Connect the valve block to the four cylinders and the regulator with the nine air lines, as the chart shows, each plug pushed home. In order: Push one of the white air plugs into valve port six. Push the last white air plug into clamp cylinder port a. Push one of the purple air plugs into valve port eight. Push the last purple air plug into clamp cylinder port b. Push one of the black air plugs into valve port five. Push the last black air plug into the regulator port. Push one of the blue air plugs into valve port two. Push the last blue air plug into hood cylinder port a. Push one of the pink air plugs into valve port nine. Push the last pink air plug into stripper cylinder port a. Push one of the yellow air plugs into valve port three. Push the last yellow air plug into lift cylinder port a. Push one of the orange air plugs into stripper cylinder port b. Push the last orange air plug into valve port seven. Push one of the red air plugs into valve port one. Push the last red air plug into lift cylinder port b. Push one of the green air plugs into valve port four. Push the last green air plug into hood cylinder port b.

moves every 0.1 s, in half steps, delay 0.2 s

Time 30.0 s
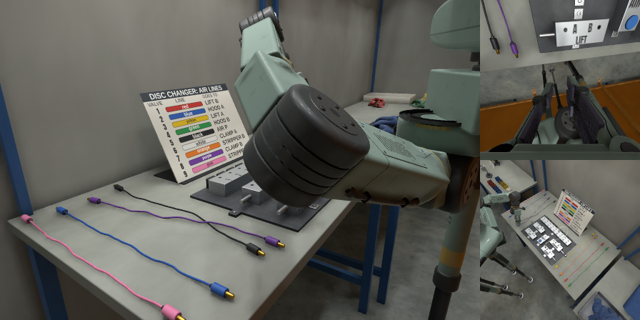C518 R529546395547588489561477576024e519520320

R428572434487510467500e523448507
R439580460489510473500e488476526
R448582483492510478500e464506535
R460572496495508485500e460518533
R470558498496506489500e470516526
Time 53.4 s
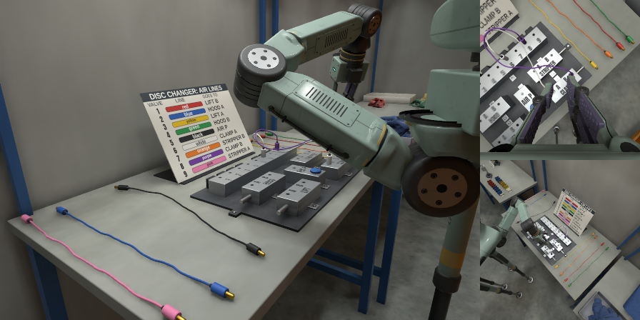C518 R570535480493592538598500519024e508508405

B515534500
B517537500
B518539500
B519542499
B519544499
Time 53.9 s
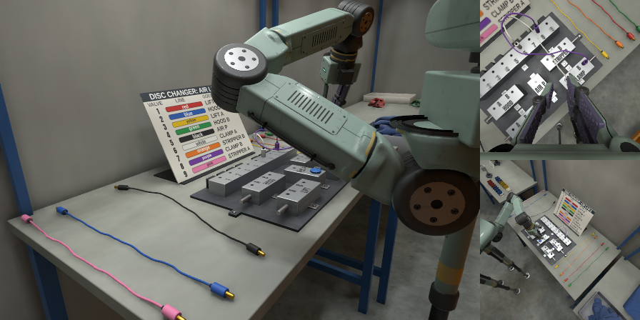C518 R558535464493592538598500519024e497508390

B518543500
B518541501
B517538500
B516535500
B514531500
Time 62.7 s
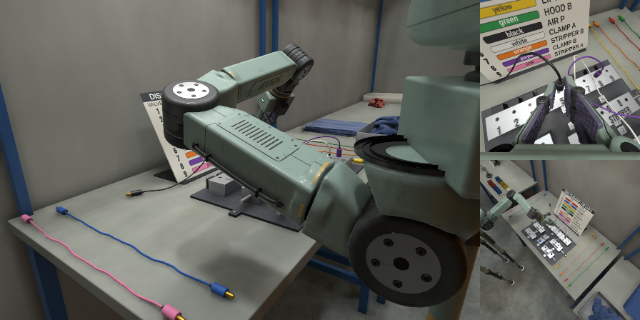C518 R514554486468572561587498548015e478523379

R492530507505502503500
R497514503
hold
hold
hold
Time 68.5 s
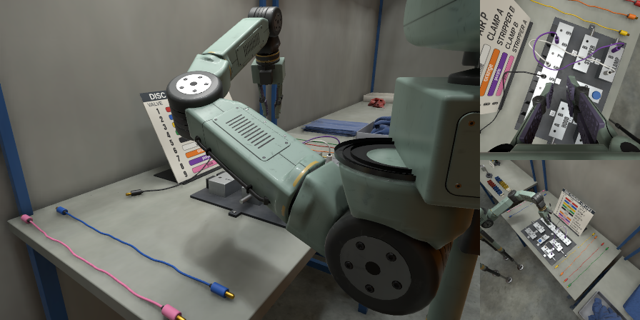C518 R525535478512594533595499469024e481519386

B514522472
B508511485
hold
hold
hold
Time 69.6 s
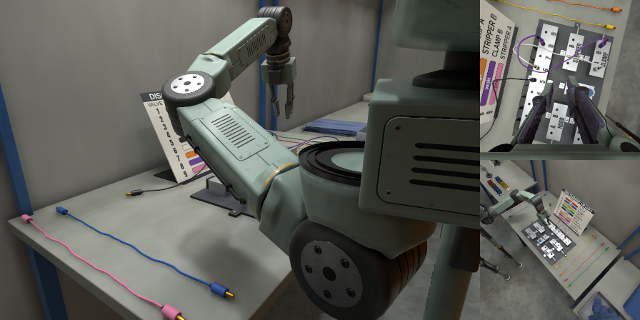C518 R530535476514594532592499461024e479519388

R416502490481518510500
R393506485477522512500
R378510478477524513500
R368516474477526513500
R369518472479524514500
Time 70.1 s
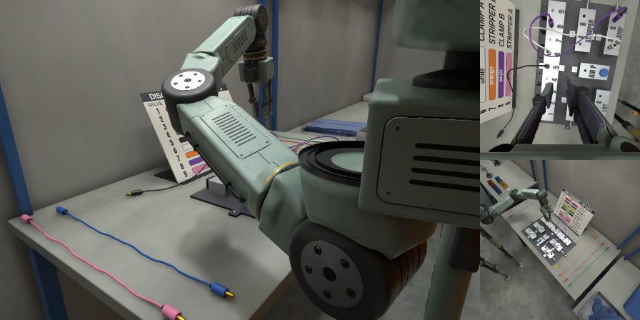C518 R508537473510599514585499447024e479517388

R369520470479524514500
R370522468479524514500
R370522468480524516500e503482495
R371522471482524517500e509478496
R371520471482524517500e514488503
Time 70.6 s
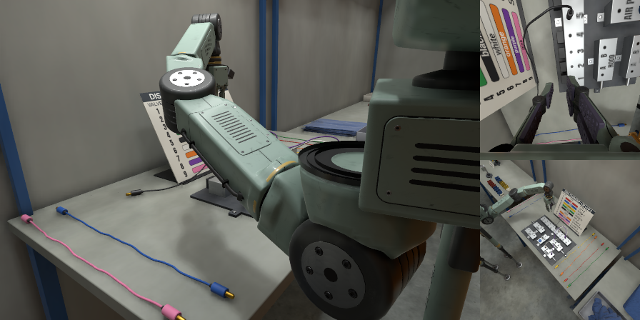C518 R470542465498600492570496428024e478516386

R371524471482526519500e512504511
R371530471481526521500
R379544472479526524500
R393560475478524528500
R418574483477522530500
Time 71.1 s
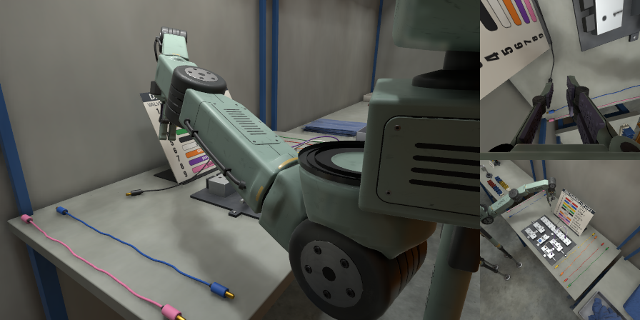C518 R438551457479595477553492415024e480517389

R443582488478518528500
R466574495481514524500
R480562498484512519500
R488542498489508512500
R492528498494504509500
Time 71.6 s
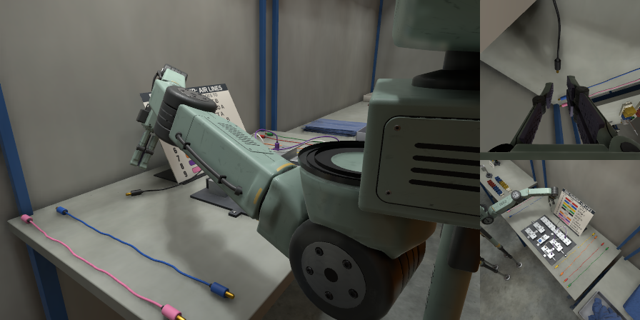C518 R427569455456583466543486411024e475525388

R494514499
R498504500500502502500
R500500500
hold
hold
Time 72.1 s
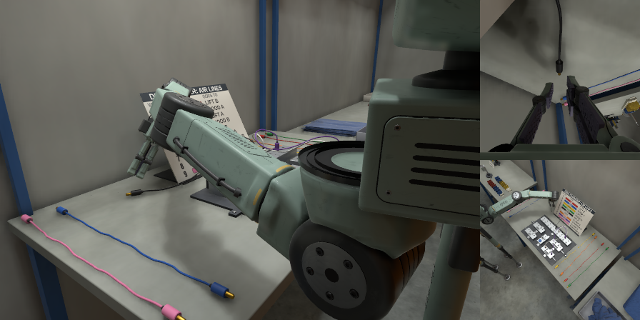C518 R426571454453581466542486410024e474527387

hold
R500522498
R501544496500498500500
R499556494
R501548494
R501536494
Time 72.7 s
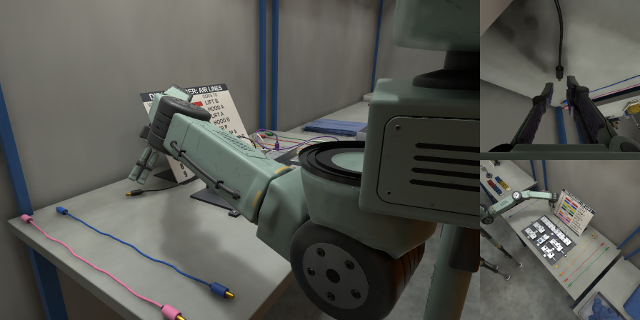C518 R426580454453581465543486411024e472529386

R501526496
hold
R500504500
hold
R500502500500500500476
hold
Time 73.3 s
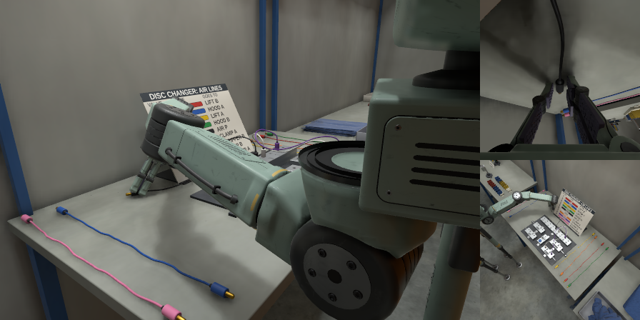C518 R426584453453581465543486411024e470531385

hold
hold
hold
hold
hold
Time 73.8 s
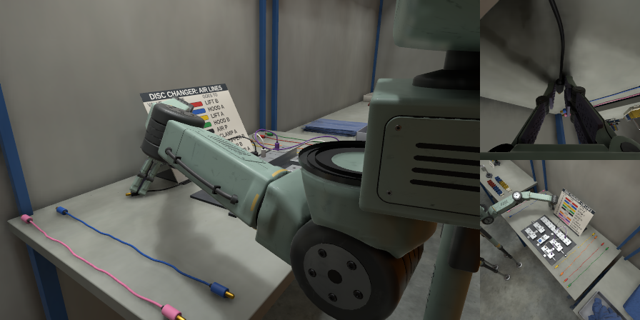C518 R426584453453581465543486411015e470531385

hold
R499482504500500498500
R499460506503498497500
R502444502506494493500
R505444497506490491500
R508444493508486490500
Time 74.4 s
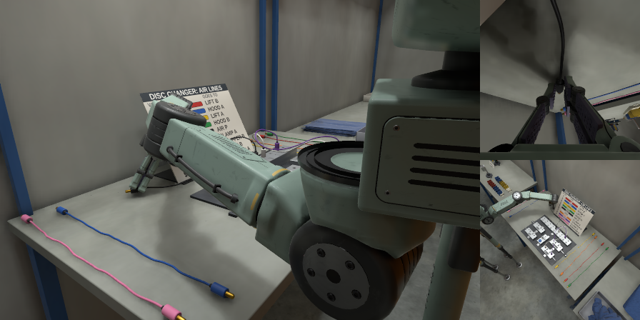C518 R426577454456583466544486411015e471529386

R510446492510484490500
R513442488511480488500
R517436485513476486500
R526422485518470483500
R536412483524462483500
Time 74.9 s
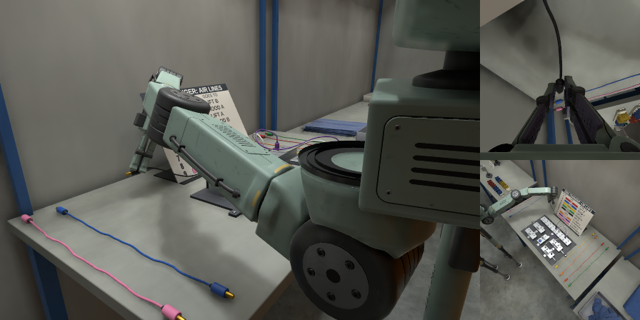C518 R429562451471590468556489418015e473522385

R562414489529454478500e490446459
R586424498534448476500
R608442511538446475500
R621458517539446478500
R632472524539448480500
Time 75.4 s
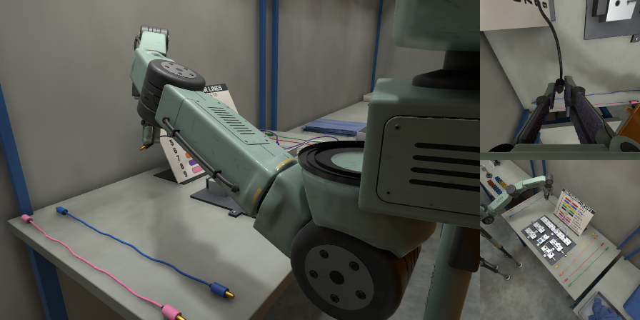C518 R447542450497599489583496445015e469510373

R635484527538450484500e461494432
R639494531540450486500e459522451
R636498533539452490500e465542474
R634500534539454492500e476544497
R634498534540454496500e491532514
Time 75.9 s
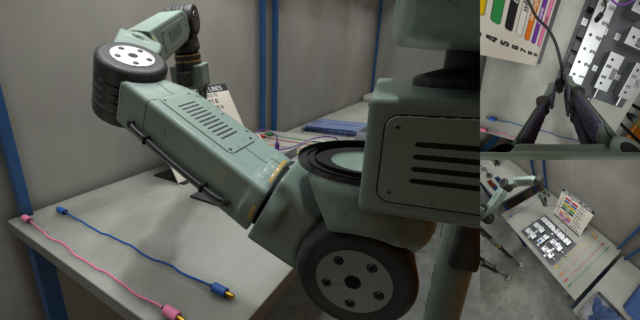C518 R481538456506597524599498486015e459511359

R632498532538454502500e507520532
R634500532540454504500e525518556
R630502532537456508500e544506573
R627508529537456510500e563504589
R624522524538458514500e581492593
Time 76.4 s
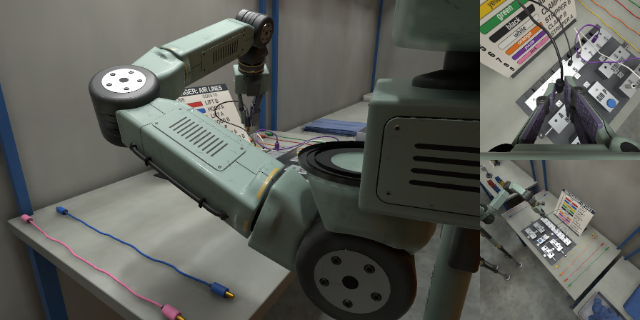C518 R515538465487583555597498526015e463516370

R612542520536462516500e589484582
R576562506528474514500e566494557
R546576495521486508500
R520574492515496505500
R510564492509500504500
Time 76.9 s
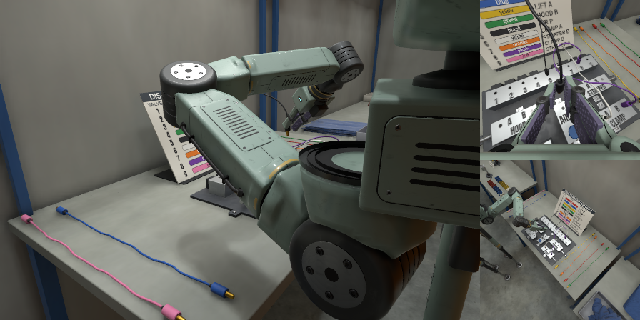C518 R539550468461562568586497551015e480515388

R506544493505500503500
R505528495503500503500
R502514498
hold
hold
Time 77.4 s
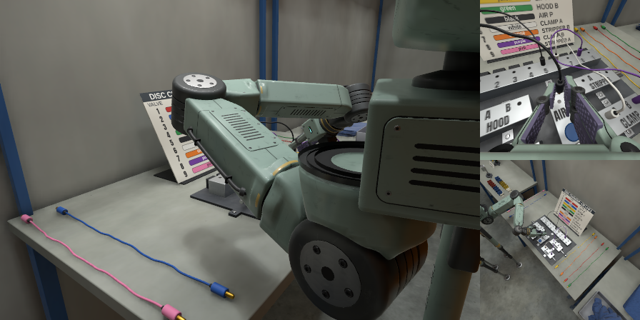C518 R541560467459556572586497551015e481519390

hold
hold
hold
hold
hold
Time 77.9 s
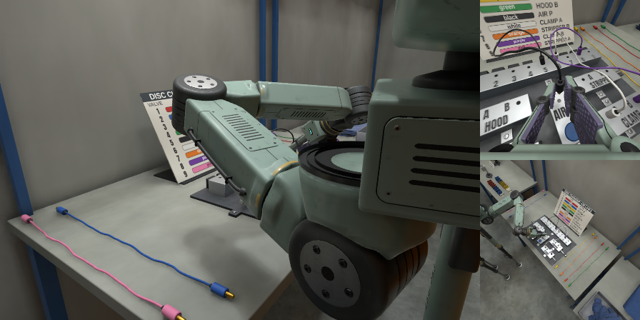C518 R541560467460557572586497551015e481519390

hold
hold
hold
hold
hold
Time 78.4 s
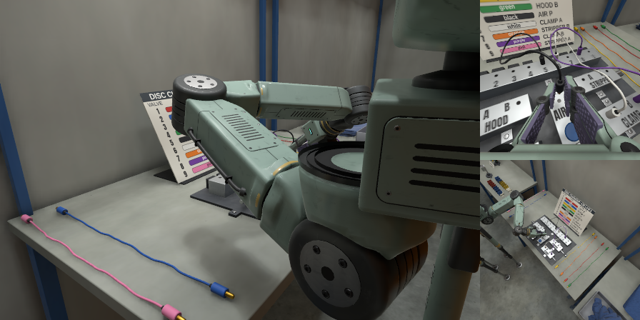C518 R540560467460557572586497551015e481519390

hold
R503512495
R506524491
R506536493
R502538498
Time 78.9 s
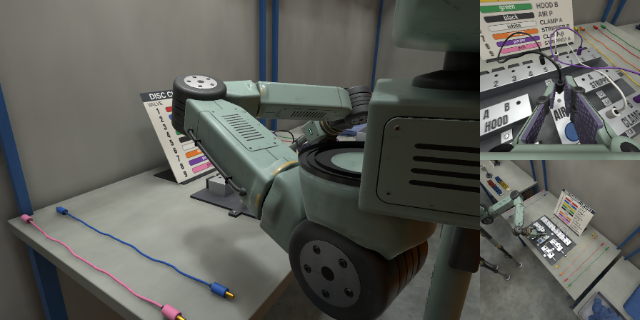C518 R541562466460557572586497551015e481520391

R500530500
R500520500
R500516500
R500518500
R500520500
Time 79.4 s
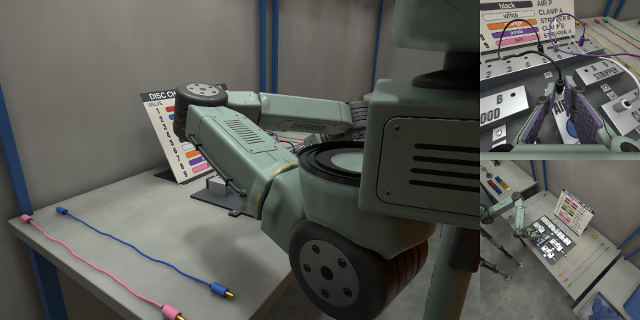C518 R541570465459556572586497551015e481523392

R500522500496500499500
R498518502486500491500
R498518502473500484500
R497514503464502478500
R498516502463502480500
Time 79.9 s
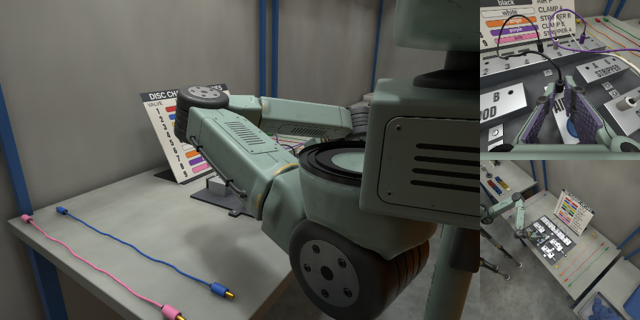C518 R541571466461561569586496551015e480525392

R498516502465502480500
R497518503467502481500
R497522503477502485500
R497524503
R497526503
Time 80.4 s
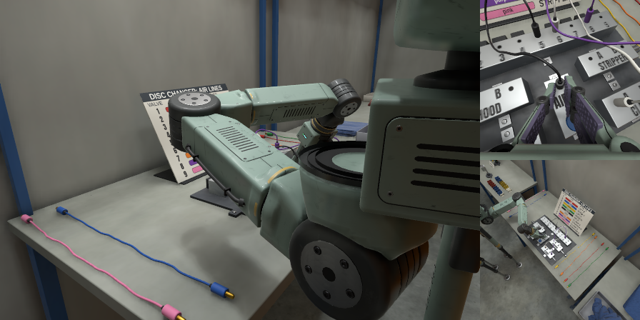C518 R541571466474583550586497551014e478528392

hold
hold
R498516502
R498508500
R500504500
R500502500496500499510
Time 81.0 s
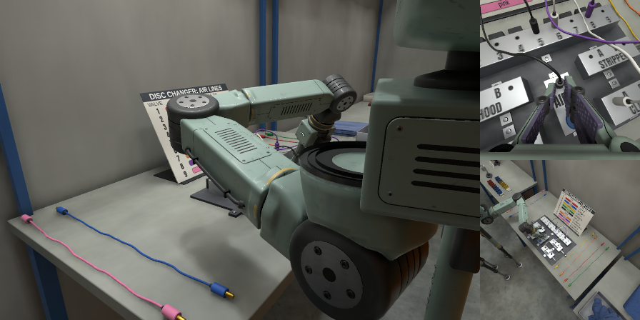C518 R541571466475583549586497551014e478528391

R500502500498500500509
hold
hold
R501496496
R504478489
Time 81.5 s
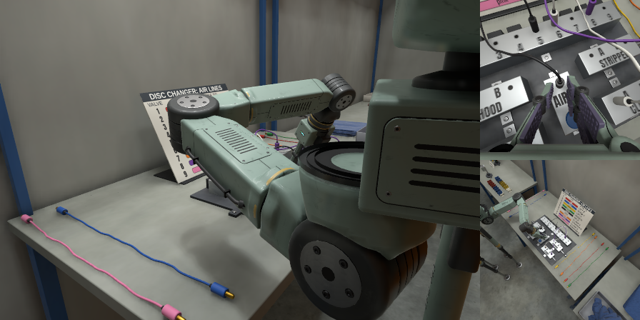C518 R541571466475584548586497551023e478528392

R508456479
R504432470497500497500
R495420466491500494500
R476414466483500492500
R460414469476500489500
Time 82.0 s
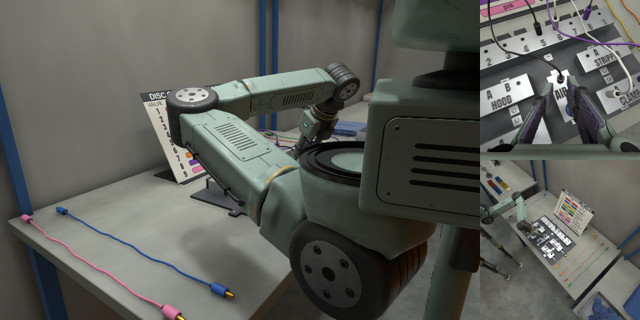C518 R542561461476585547586497551024e478522389

R444420466470498486500
R435428458469498483500
R427446438469496481500e460474447
R423466418472492480500e445480429
R427490403474490478500e437484411
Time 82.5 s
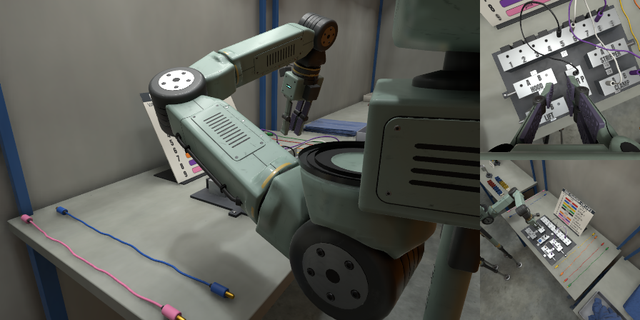C518 R528539449489597523585498552024e471515380

R431506393476488479500e432504408
R434518388480486479500e431514400
R438526389482486480500e436516388
R440532389484486480500e443524384
R442532390484488480500e453518374
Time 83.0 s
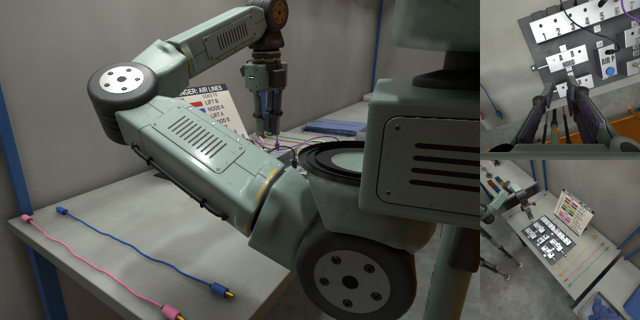C518 R511540425504600506579493561024e454516354

R440534385484488478500e461526367
R442534386484488478500e475518358
R444534388486488479500e489518359
R442536386487488477500e501520351
R448538387487490475500e514518356
